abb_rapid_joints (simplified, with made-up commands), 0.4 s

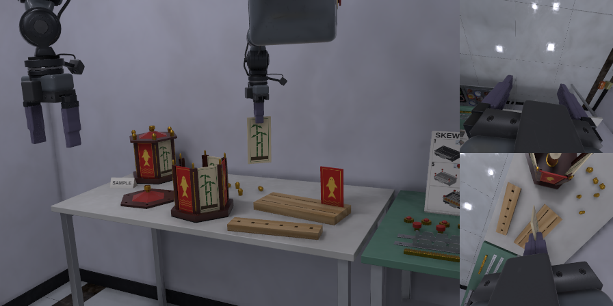R joints 25 111 -75 124 -38 -7 77, 185 -520 351, 2 2 -100, 43 -90 -1, 3. L joints 115 55 -128 112 -69 7 -147, 440 330 462, 0 0 -100, 94 -34 0, 94. Torso joints 728. Base. Camera -101 1151 628, 23 -95 -23, -97 -22 -5
T_ROB_R: MoveAbsJ [24.8,111.1,-75.2,124.5,-37.5,-6.8,77.1], v10, fine, tool0;
T_ROB_R: g_MoveTo 3.0;
T_ROB_L: MoveAbsJ [115.2,55.4,-128.0,112.3,-69.3,6.7,-146.6], v10, fine, tool0;
T_ROB_L: g_MoveTo 94.0;
Set_torso [728.4];
Set_base [0.0,0.0,0.0];

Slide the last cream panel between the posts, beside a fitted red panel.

T_ROB_R: MoveAbsJ [26.2,101.3,-57.8,113.5,-55.7,-0.8,60.3], v300, fine, tool0;
T_ROB_R: g_MoveTo 3.1;
